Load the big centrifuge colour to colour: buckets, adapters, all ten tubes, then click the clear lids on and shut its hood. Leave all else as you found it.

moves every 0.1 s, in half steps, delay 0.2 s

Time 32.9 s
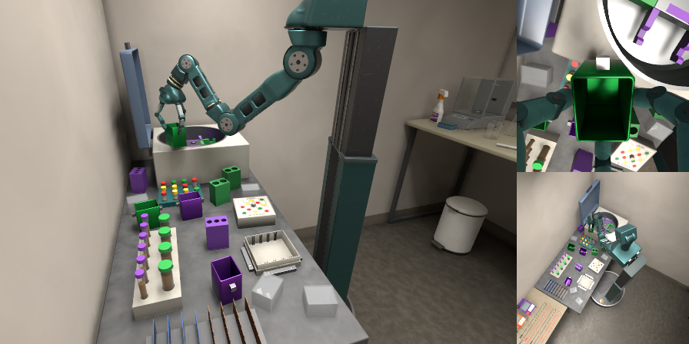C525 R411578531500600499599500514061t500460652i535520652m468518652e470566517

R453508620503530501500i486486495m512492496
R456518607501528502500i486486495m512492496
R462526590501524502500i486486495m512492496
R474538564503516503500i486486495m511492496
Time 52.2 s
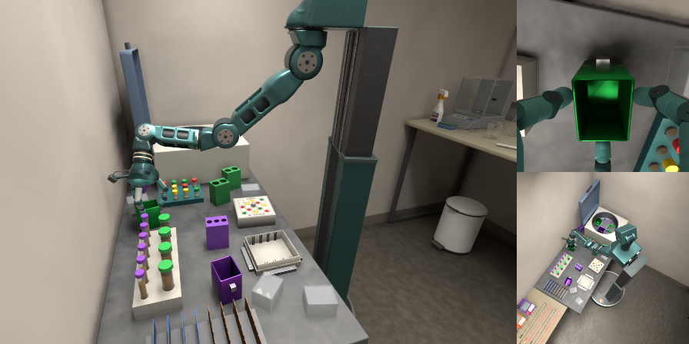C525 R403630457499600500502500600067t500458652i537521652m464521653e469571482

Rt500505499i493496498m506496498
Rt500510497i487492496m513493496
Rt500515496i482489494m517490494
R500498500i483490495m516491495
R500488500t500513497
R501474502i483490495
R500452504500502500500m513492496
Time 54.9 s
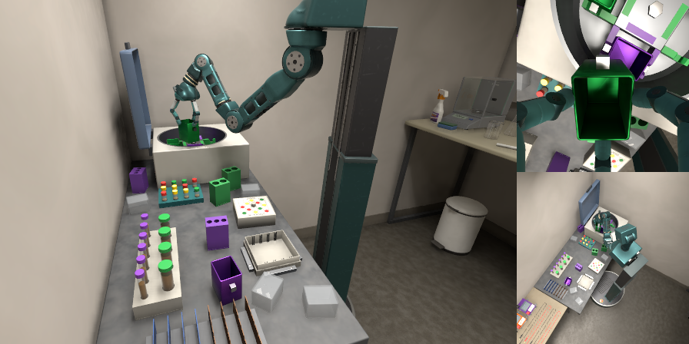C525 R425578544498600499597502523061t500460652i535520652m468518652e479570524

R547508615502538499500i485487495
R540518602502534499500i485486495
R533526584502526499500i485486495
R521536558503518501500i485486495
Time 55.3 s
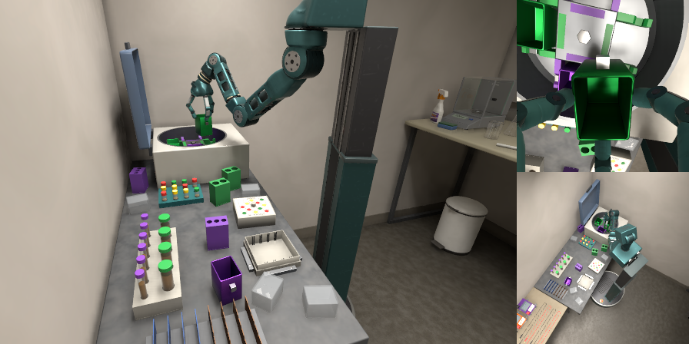C525 R436579569500600499600500496061t500460652i535520652m468518652e486568535

R513544538503512501500i485486495
R507542517i485486495m512493497
R504530505502502499500t500514497i485486495
R502516499i485486495
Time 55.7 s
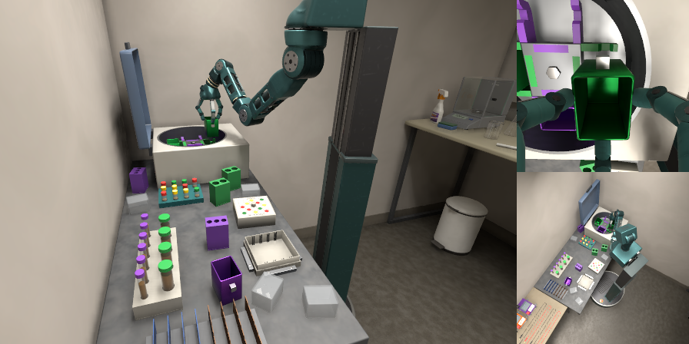C525 R441586583500600500598500481061t500460652i535520652m468518652e491569539

Ri485486495
Ri485486495
Ri485486495
Ri485485495
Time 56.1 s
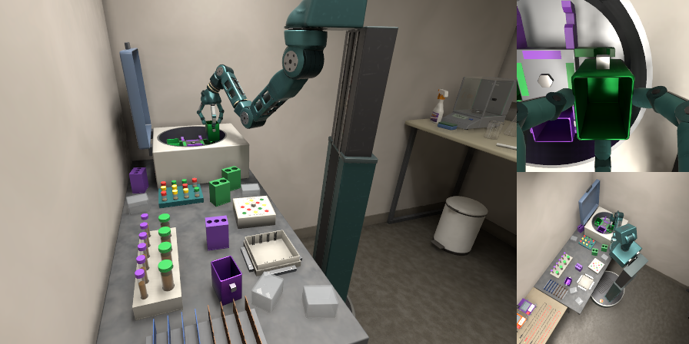C525 R441590584500600500598500480061t500460652i535520652m468518652e492571538

R499502498501500502500i485485494
R499506496i485485494m511493496
R499510498501500502500i485485494
R499512498i485485494
R502514499i485485495
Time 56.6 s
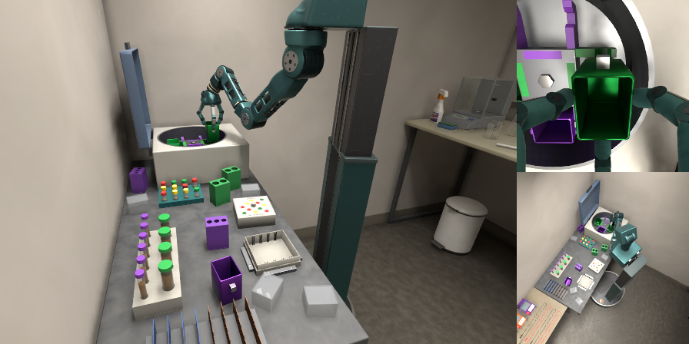C525 R441591583499600501598501480061t500460652i535520652m468518652e493571537

R500516500i485485495m511493497
R500520500i485485495m511493497
R501526497i485485495m511493497
R502532499i485485495m511493497
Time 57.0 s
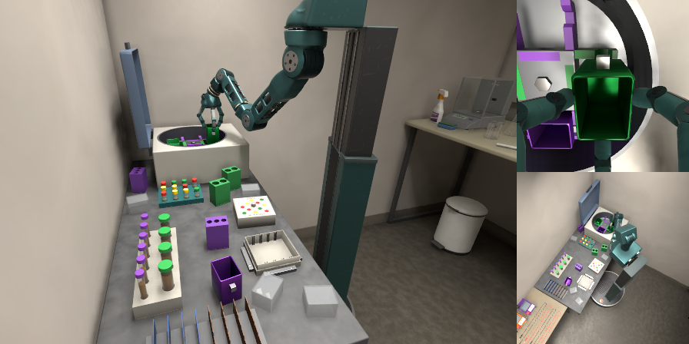C525 R441596583499600501598501480061t500460652i535520652m468518652e494573536

R500536500i485485495m511493497
R500538500i485484494m511493497
R499536498i485484494m510493497
R500528500t501514496i485484494
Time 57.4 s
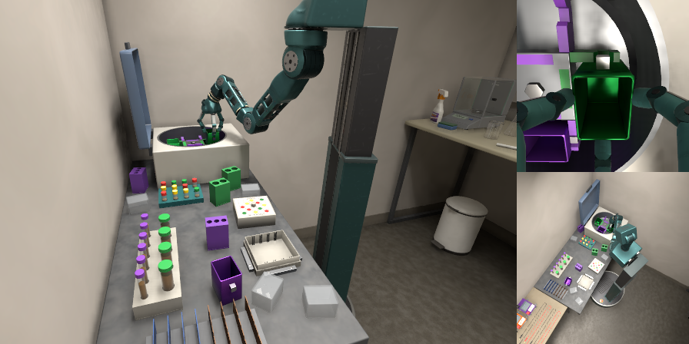C525 R441602583499600501598501480061t500460652i535520652m468518652e495575534

R500522500i485484494
R502518499i485484494
R500514500i485484494
R500510500i485484494m510494497
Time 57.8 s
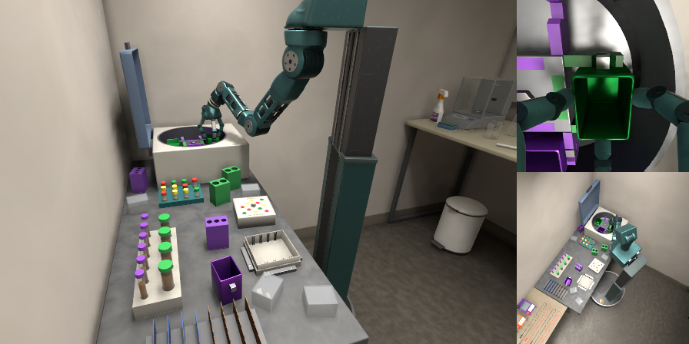C525 R441609583499600501598501480061t500460652i535520652m468518652e497578532

R500508500i486484495
Ri486484494
Ri486484495
Ri486484494
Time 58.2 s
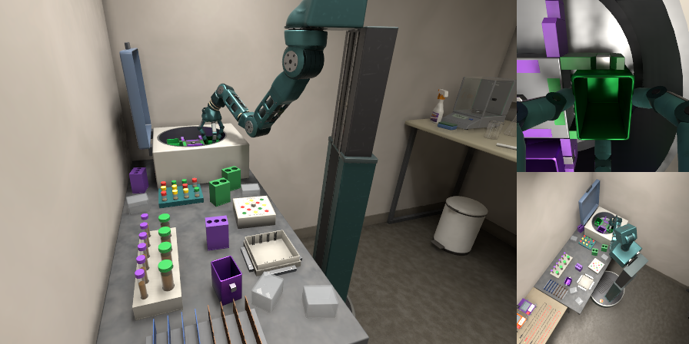C525 R441611583499600501598501480061t500460652i535520652m468518652e497578532

Ri486484494
R500500500t500510497i488489496m507495498
Rt500504499i496496499m502498499
Rt500499500i501500500m499500500
Rt500499500i501501500
Rt500499500i501501500m499501500
Rt500498500i502501500m498501500
Rt500494500i505503500m493504500
Rt500494500i505503500
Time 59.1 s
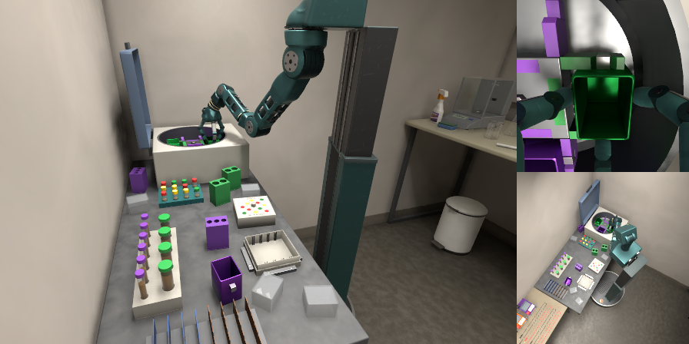C525 R441611583499600501598501480065t500458652i537521652m467519652e497578531

Rt500497500i506503500
R502500499
R503498501i505503500
R503488501
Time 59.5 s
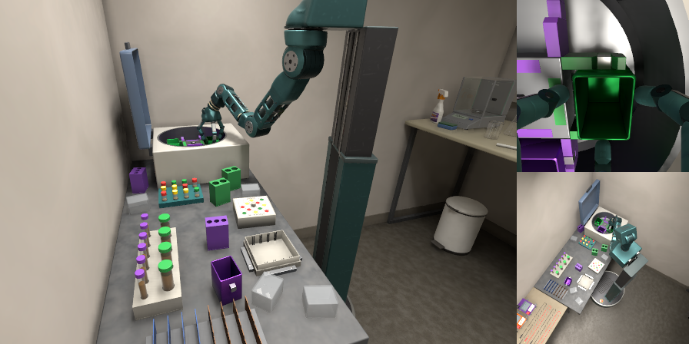C525 R441611583499600501598501480076t500453652i539523652m460523652e497578531

R503472501i505503500
R503454497i505503501
R503442490498498501500
R502442471498492501500i498499500
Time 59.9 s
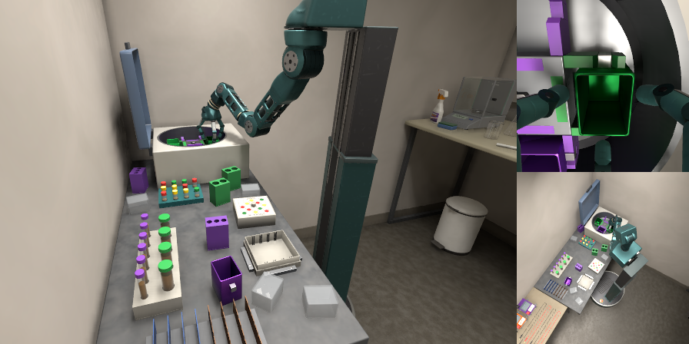C525 R441607583499600501598501480078t500453652i543525652m460523652e496577532

R499450449500486500500
R501466420500478500500i496498499
R501478399499472498500i498499500
R502490379499468498500
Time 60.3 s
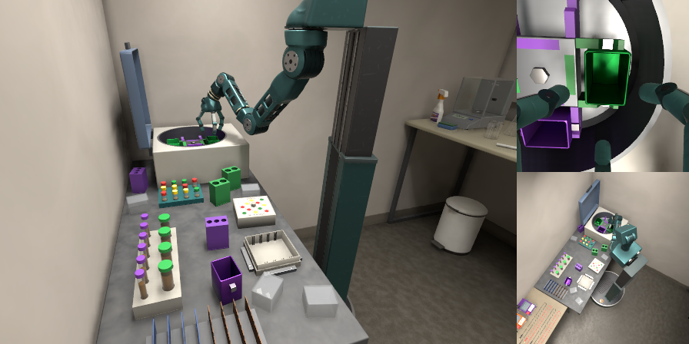C525 R441597578498600501599502485079t500453652i543525653m460523652e495576532

R501498366500464500500
R503504359500462500500
R501508360498462501500
R499514361498462501500
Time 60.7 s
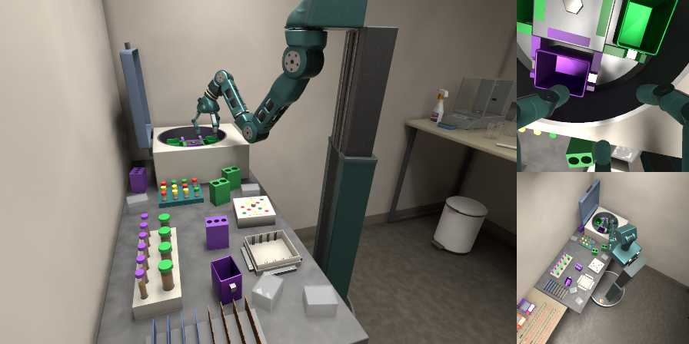C525 R442594551498600501599502511077t500453652i541524652m460523652e496584519

R499518361499462503500
R500520363499460503500
R501520362498460501500
R504518363497460499500
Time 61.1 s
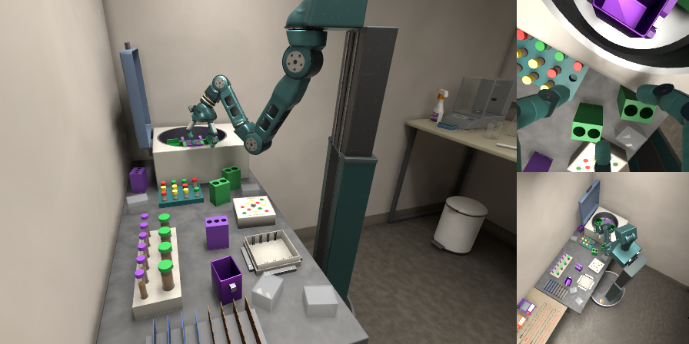C525 R442596525497600501594503534077t500453652i541524652m460523652e498589508

R506516362497460499500
R508512363497458499500
R512510362499456496500
R517508362499454496500
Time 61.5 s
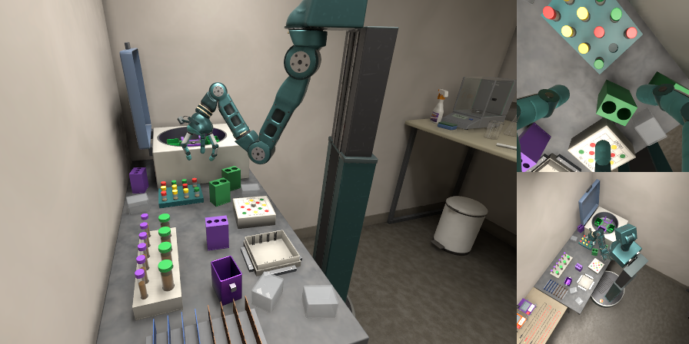C525 R443600497496600500581503559077t500453652i541524652m460523652e502593496

R521510363499454496500
R528508364499454498500
R536506368501454497500
R539506375501456497500
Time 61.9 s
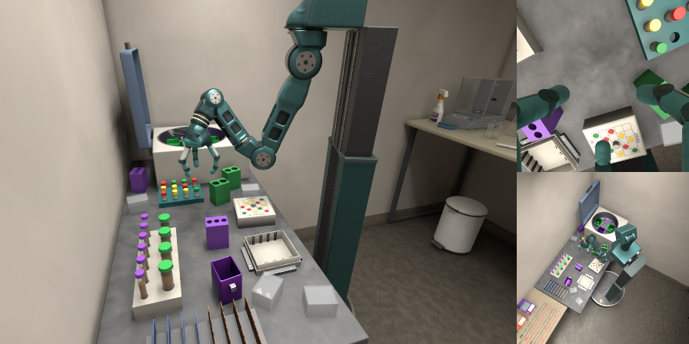C525 R447602469499600500557501582077t500453652i541524652m460523652e502593486

R537506387499458498500
R531506404497466499500
R524506424497474499500
R515506447498482501500
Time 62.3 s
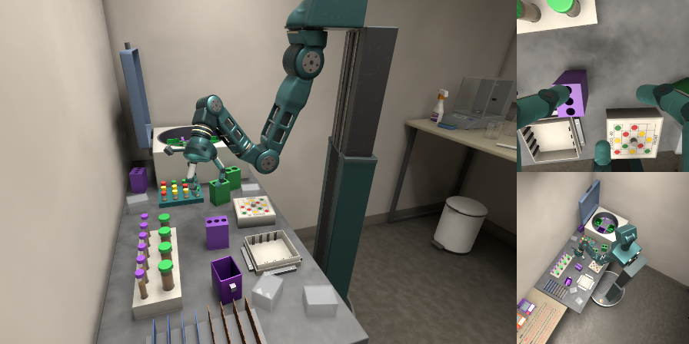C525 R455603443500600501529499596077t500453652i541524652m460523652e503593477

R511504463498488501500
R506502483498494501500
hold
R500500500
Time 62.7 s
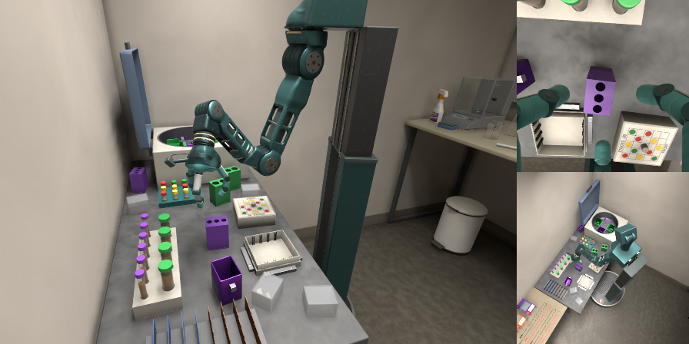C525 R459605431500600501515499599077t500453652i541524652m460523652e504592472

hold
B501500499
B510500491
B525499476
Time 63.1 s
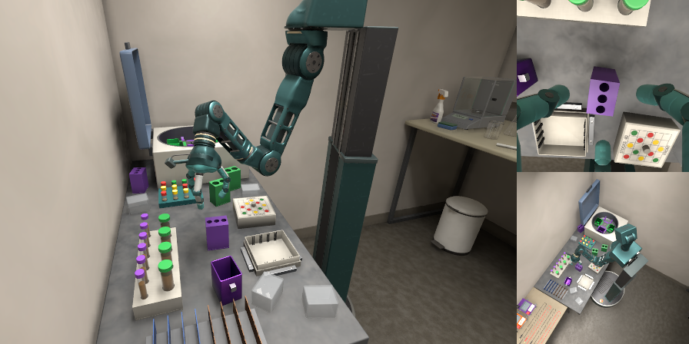C525 R460605430499600500514500599077t500453652i541524652m460523652e504592472

B540499462
R486506503 B546498457
B542499462
R497500503499500498500 B528499473
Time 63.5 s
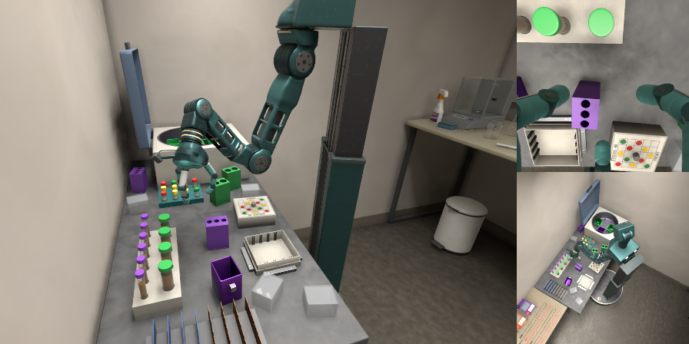C525 R445604437499600500521500598077t500453652i541524652m460523652e494592475

R510494498
R517492495
hold
hold
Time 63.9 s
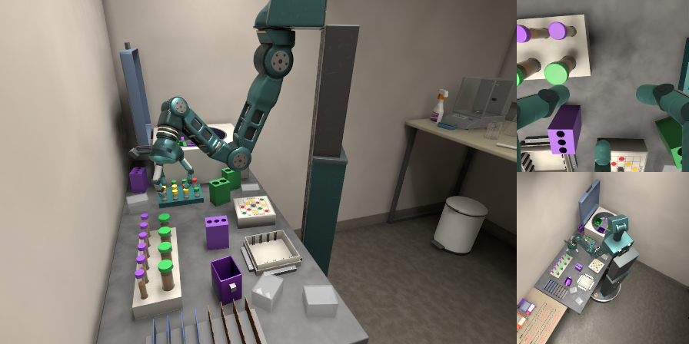C525 R430605445501600500527500596077t500453652i541524652m460523652e480592480

R492504501
hold
hold
hold
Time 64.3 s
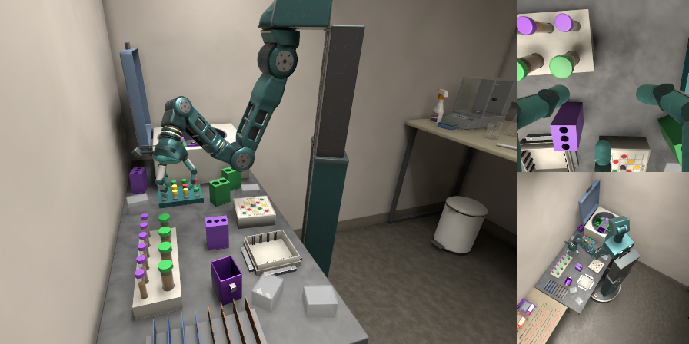C525 R431605444500600500527500596077t500453652i541524652m460523652e481592480

hold
hold
R496488501
R497476499
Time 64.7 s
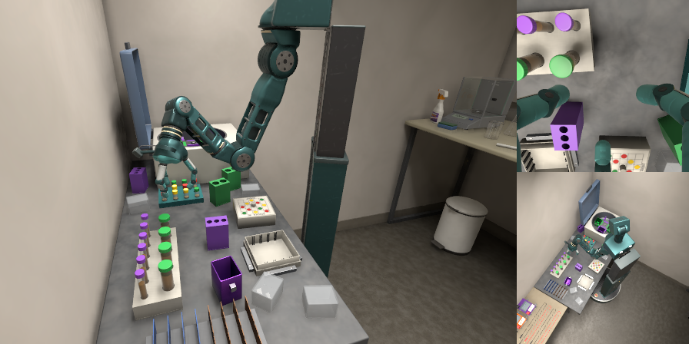C525 R432605444500600500527500596077t500453652i541524652m460523652e481592480

R505464490495500504500
R512462476491498506500
R524470458493490505500
R539482440497482503500
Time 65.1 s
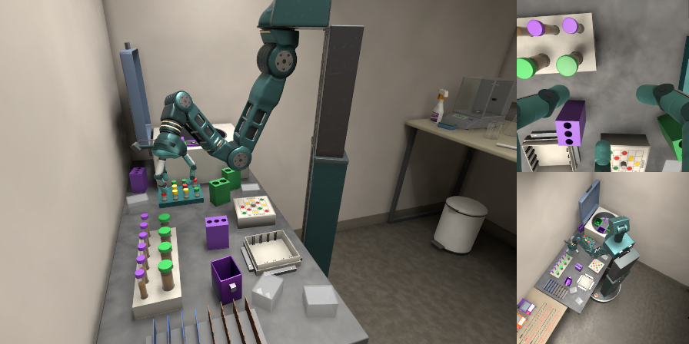C525 R432599443498600498527503596077t500453652i541524652m460523652e479591479

R556496420501472502500
R569506408504466499500
R580514402506462498500
R585518400507460497500
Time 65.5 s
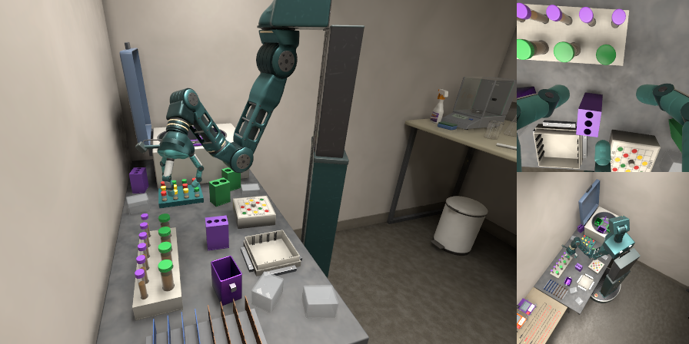C525 R443597427497600497509504600077t500453652i541524652m460523652e481590471

R586524397505460496500
R584530396501462497500
R581538399499464498500
R578544403499464498500
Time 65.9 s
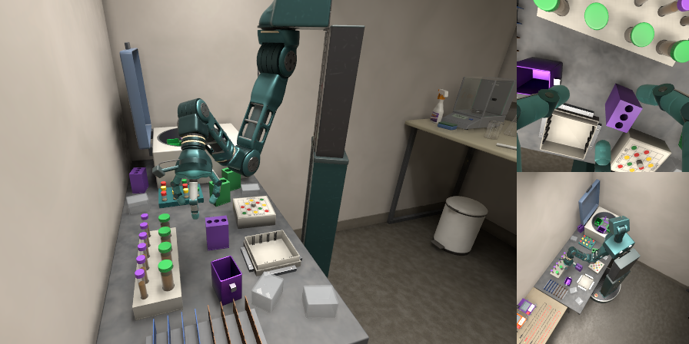C525 R459601408499600501484499599077t500453652i541524652m460523652e486589463

R567550413499468498500
R555554427497474499500
R538560449497482499500
R522560470497490499500
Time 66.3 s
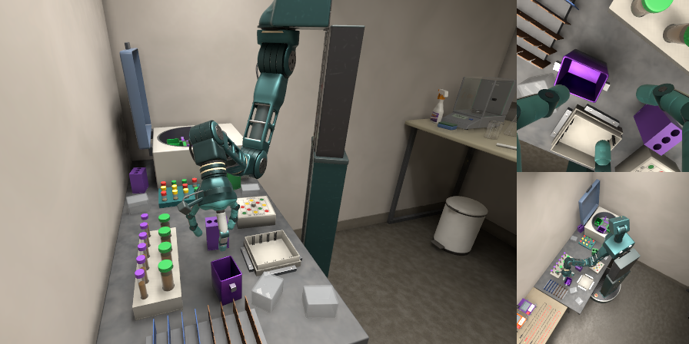C525 R475610389499600502461498592077t500453652i541524652m460523652e492588455

R507552486497496499500
R501536497
R498518501
hold
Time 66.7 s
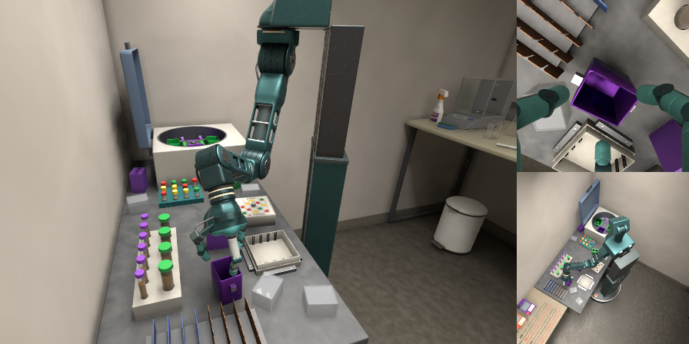C525 R479622383500600501454499589077t500453652i541524652m460523652e495588455

hold
R500500500
R500502500
R501508502
R503516501
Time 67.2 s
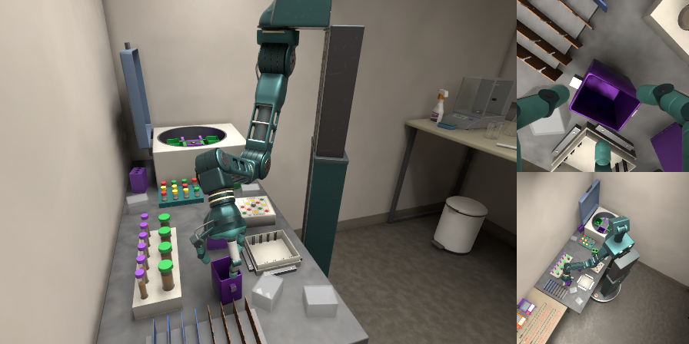C525 R479623383500600500454500589077t500453652i541524652m460523652e495589456

R503524501498500501500
R502530499
R500528500
R500522500t500502500i498499500m502499500
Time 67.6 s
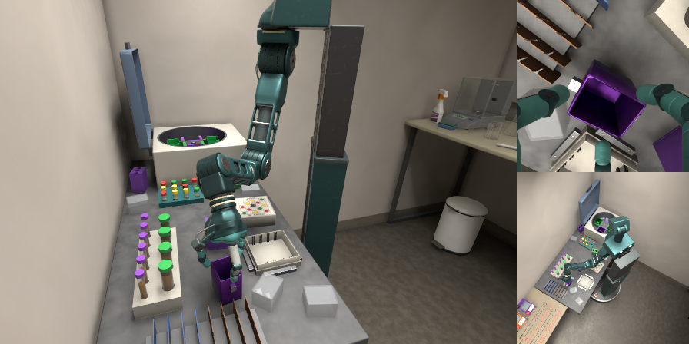C525 R479627384500600500454500589077t500453652i541524652m460523652e496589457

Rt500505500i496498500m504498500
R500504500i496498500
Rt500504500i496497500m504498500
Rt500504500i496497500m504498500
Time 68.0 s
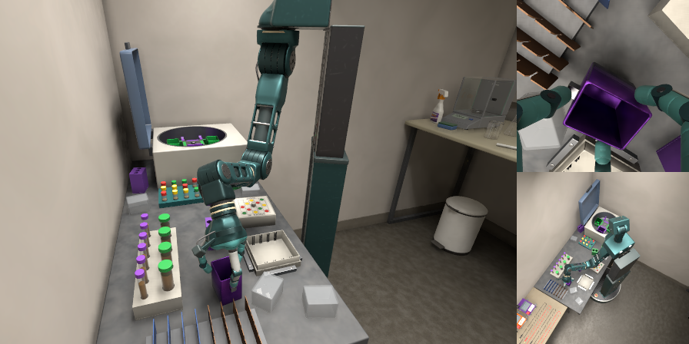C525 R479631383500600499454500589070t500457652i538522652m463521652e497590458

Rt500504500i496497500m501500500
Rt500504500i500500499m499500500
Rt500502500i495497499m505497499
Rt500507498i489493497m512493497
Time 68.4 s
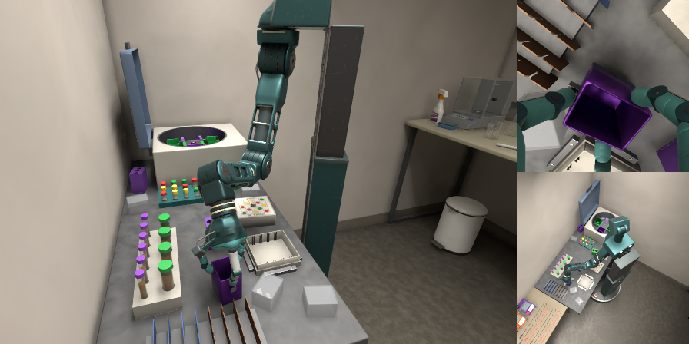C525 R479631384500600499454501589066t500460652i536521653m464521652e497590458

Rt500512497i482490495m519489495
R501498502i482490495
R500486500
R500472500
R497450503i483491495
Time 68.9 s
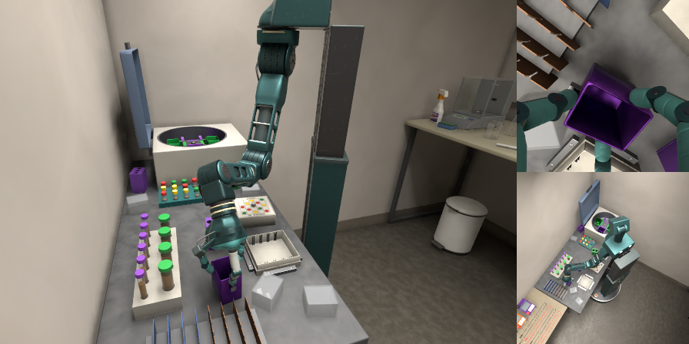C525 R480631384500600499454500589062t500462652i535520652m465520652e497590458

R493434509500502500500i483491495
R479422523500512500500
R465418542502520499500
R450418563502530499500
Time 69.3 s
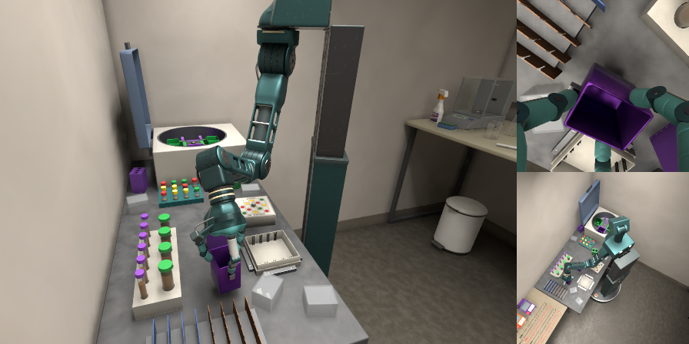C525 R478620385500600499456501590062t500462652i535520652m465520652e496589457

R436420577502538499500
R427426587502544499500
R424434590501546502500i482491495m518491494
R420450592499548503500i482492495m518491494
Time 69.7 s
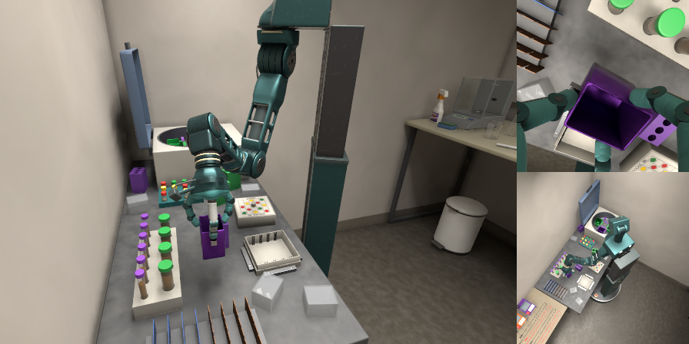C525 R467603398500600499477501597062t500462652i535520652m465520652e491589458

R416466593496548501500i482492495m518491494
R414480598496550500500i482492495m518491495
R416490604496550501500i482492495m518491495
R420498609498548501500i482492495m518491495
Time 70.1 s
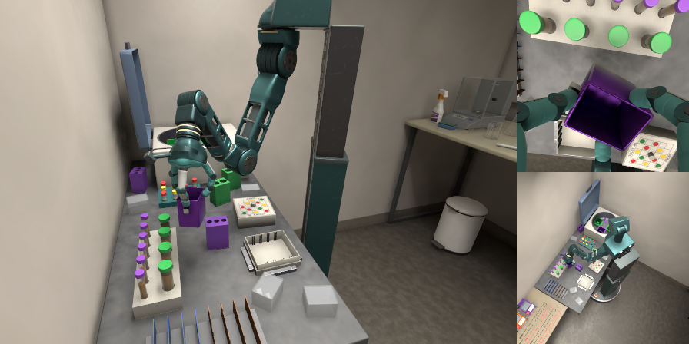C525 R450594417499600497511503599062t500462652i535520652m465520652e483589463

R424500614500546500500i482492495m518491494
R428498617500546500500i482492495m518491494
R434498621501544502500i482492495m518491494
R441498622501542502500i482492495m518491495
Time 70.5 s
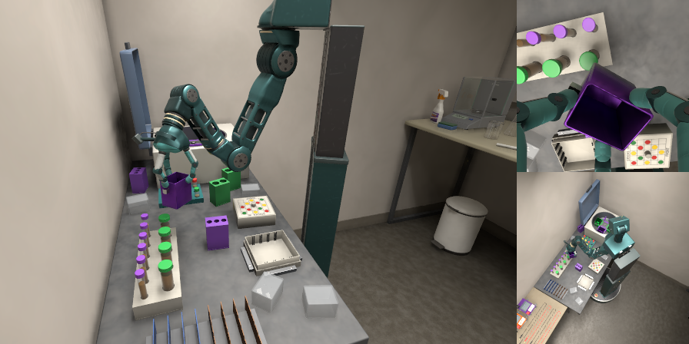C525 R434594439498600495544505590062t500462652i535520652m465520652e478590474

R446496625501540502500i482492495m518491495
R450490625499538503500i482493495m518491495
R453484626500536504500i482493495m518491494
R460476628500534506500i482493495m518492494
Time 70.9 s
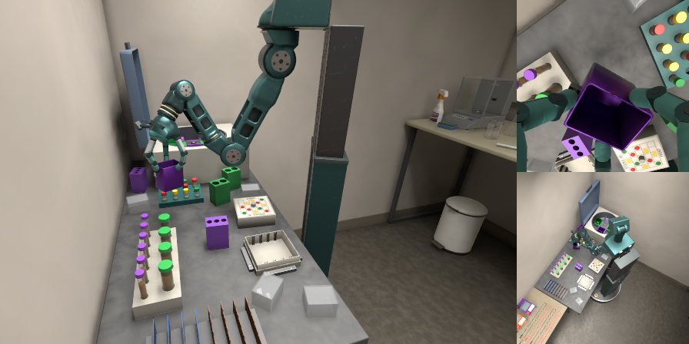C525 R421593464496600495569506572062t500462652i535520652m465520652e475590485

R464470628498534507500i482493495m518492494
R469464628497532508500i482493495m518492495
R473460627497528510500i482493495m518492495
R475458626499522509500i482493495m518492495
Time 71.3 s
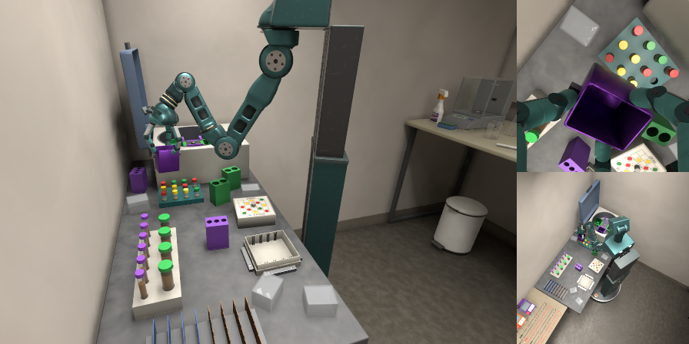C525 R412587494490599494585511551062t500462652i535520652m465520652e469587500

R476462624500518504500i482493495m518492495
R480470624502516499500i481493495m519492494
R485478626503512497500i481493495m519492494
R491488630503508492500i481493495m519492494
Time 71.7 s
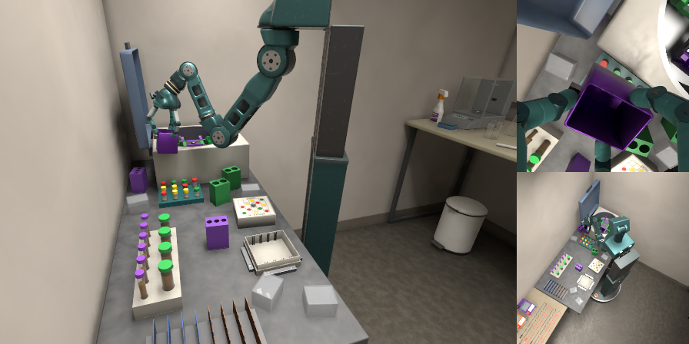C525 R407580517486599495591515539062t500462652i535520652m465520652e465582511

R497494634503506490500i481494495m519492495
R506498635503504490500i481494495m519492495
R512498635505502490500i481494495m519492494
R516498633505502490500i481494495m519492494
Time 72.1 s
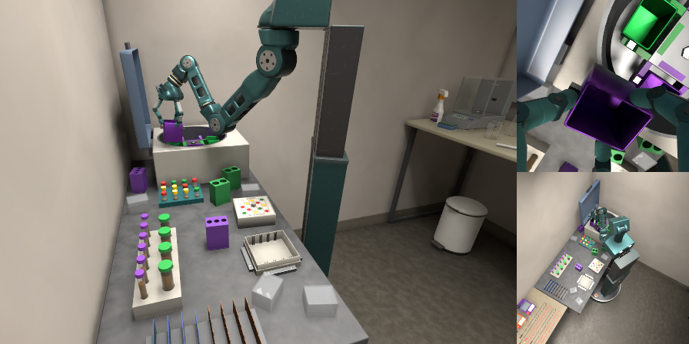C525 R405579544492600497594509534062t500462652i535520652m465520652e461574525

R515498632503502490500i481494495m519492494
R513502632i481494495m519492494
R510508629503502497500i481494495m519493494
R509520617i481494495m519493494
